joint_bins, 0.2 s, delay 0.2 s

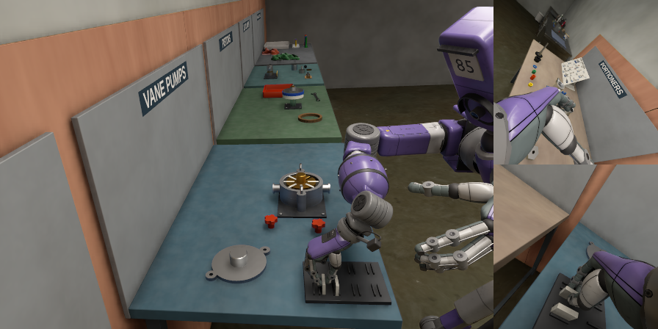R joints 122 -2 -100 90 -125 85 -80, 510 143 45, 0 0 -100, 100 -5 0, 5, tips 15 35 124, 24 55 126, 6 56 125, -10 40 66. L joints 115 109 -38 141 -111 80 -26, 400 406 397, 95 -20 -22, -13 -95 29, 96, tips 15 12 123, 21 -106 124, 4 -106 125, -13 -107 122. Torso joints 371. Base. Camera 572 873 698, 13 -90 -42, -99 -12 -6

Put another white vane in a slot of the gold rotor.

131 130 130 131 130 129 127 0 127 127 129 128 126 128 128 128 128 128 128 126 128 128 128 128 128 128 128 255 128 128 128 128 128 128 128 128 128 128 128 128 128 128 128 128
